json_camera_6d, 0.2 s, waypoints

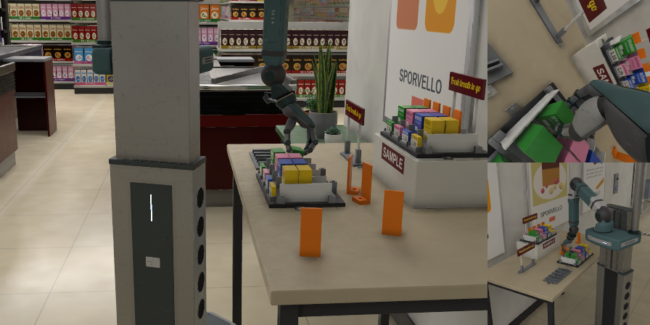R 161 -39 1877, -17 98 -4, 97 18 14, 32, tips 16 23 124, 21 70 125, 5 70 125. Base. Camera 1348, 1 -97 -24
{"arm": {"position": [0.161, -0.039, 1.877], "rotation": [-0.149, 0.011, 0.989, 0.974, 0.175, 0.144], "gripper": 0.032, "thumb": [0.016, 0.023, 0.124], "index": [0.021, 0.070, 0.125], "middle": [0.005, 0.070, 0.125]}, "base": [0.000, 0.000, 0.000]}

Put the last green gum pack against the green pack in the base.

{"arm": {"position": [0.160, -0.035, 1.878], "rotation": [-0.148, 0.012, 0.989, 0.974, 0.175, 0.144], "gripper": 0.017, "thumb": [0.016, 0.031, 0.122], "index": [0.021, 0.064, 0.124], "middle": [0.005, 0.067, 0.124]}, "base": [0.000, 0.000, 0.000]}
